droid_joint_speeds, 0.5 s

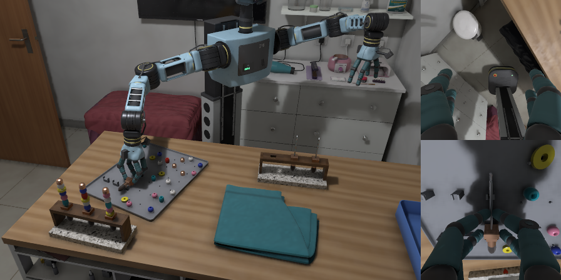R joints 110 111 -115 74 -100 75 124, 247 -729 883, 5 -14 -99, 93 37 -1, 0, tips 19 -7 132, 19 9 132, -19 21 131, -19 -19 131. L joints 113 27 -95 63 -74 104 -54, 562 184 1140, 0 0 -100, 0 -100 0, 112, tips 19 66 131, 19 -66 131, -19 -66 131, -19 66 131. Torso joints 695. Base. Camera 1226 -1138 1657, -67 53 -52, 62 78 0

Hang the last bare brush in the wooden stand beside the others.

[0.01, 0.05, 0.16, 0.11, -0.07, 0.14, -0.02, 1.00, 0.000, 0.018, -0.010, 0.000, -0.027, -0.014, 0.000, -0.028, -0.011, 0.000, 0.028, -0.011, 0.00, 0.00, 0.00, 0.00, 0.00, 0.00, 0.00, 0.00, 0.000, 0.000, 0.000, 0.000, 0.000, 0.000, 0.000, 0.000, 0.000, 0.000, 0.000, 0.000, -0.002, 0.000, 0.000, 0.000]
